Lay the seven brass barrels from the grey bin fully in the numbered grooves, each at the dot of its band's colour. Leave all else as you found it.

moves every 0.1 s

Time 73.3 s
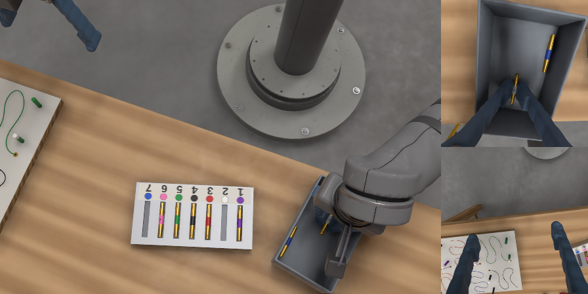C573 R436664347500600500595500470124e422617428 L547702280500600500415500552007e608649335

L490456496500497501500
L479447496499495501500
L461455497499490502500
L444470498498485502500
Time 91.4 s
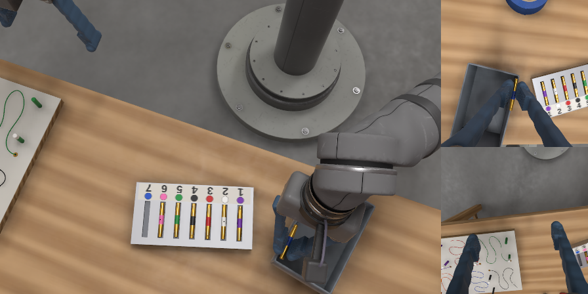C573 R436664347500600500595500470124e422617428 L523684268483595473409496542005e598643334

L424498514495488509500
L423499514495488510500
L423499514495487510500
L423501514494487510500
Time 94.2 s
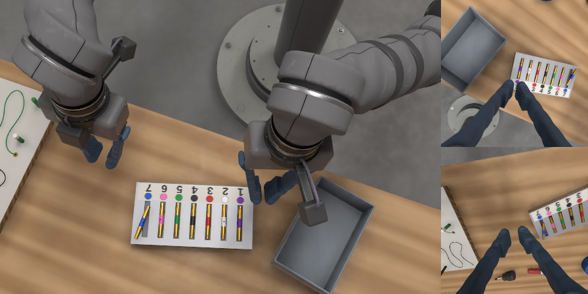C573 R456676301495599486595500468014e451626390 L516673285488597480401488500004e587647340

R528532438493500503500 L572487505513499492500e573467460
R525531445492501503500 L571488506514498492500e578454460
R520527454492501503500 L567489507514498493500e573449466
R512518469 L549492506512498495500e552459478
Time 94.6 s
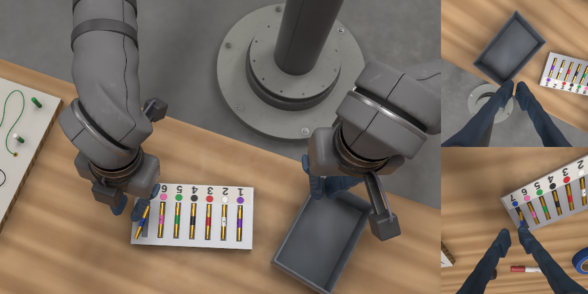C573 R466687281493598479594500467014e469625378 L540669287497600493400497497004e609636328

R506510483 L529496504
hold
hold
hold
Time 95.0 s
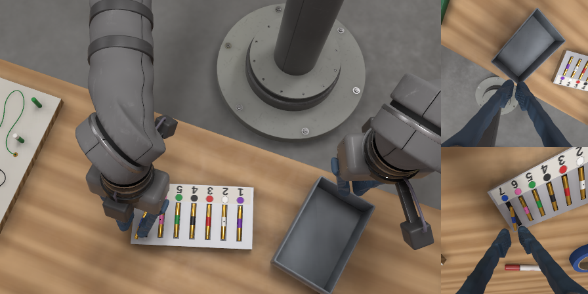C573 R467689276492597476594500467014e474624375 L547668288500600500400500496004e617630326

hold
R500511499
R501520499500501500500
R501526499
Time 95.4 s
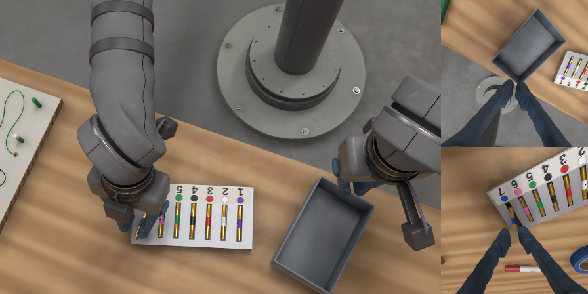C573 R467690276491597476594500467014e475624375 L547668288500600500400500496004e617630325

R501523499
R501518499
R500513499
R500508500
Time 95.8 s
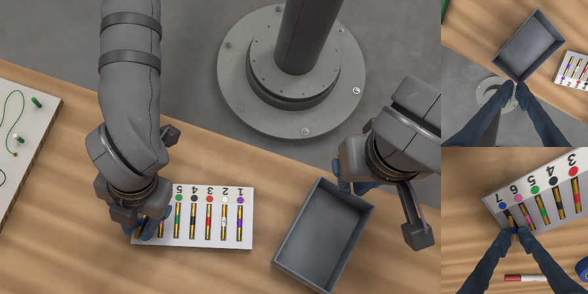C573 R467697276491597476594500466014e478626374 L547668288500600500400500496004e617630325

hold
L500500500
hold
hold
R500503500500500500494
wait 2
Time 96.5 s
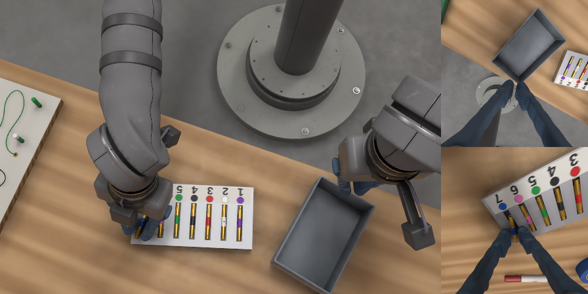C573 R467698276491597476594500466014e478626374 L547668288500600500400500496004e617630325

hold
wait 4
R500499500
R500496500500499500500
R502496501500494500500
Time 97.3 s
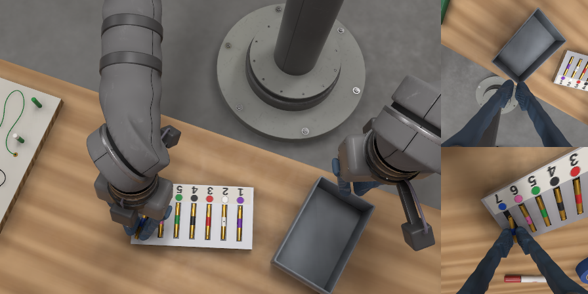C573 R467698276491597476594500466007e478626374 L547668288500600500400500496004e617630325

R503496501499489500500
R504498502500485500500
R504499503500483500500
R505500503500482500500
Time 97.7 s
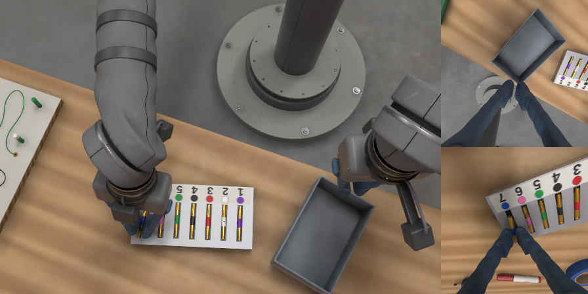C573 R468697276494597475598500479007e475627376 L547668288500600500400500496004e617630325

R505500503500482500500
R503500502500487500500
hold
hold
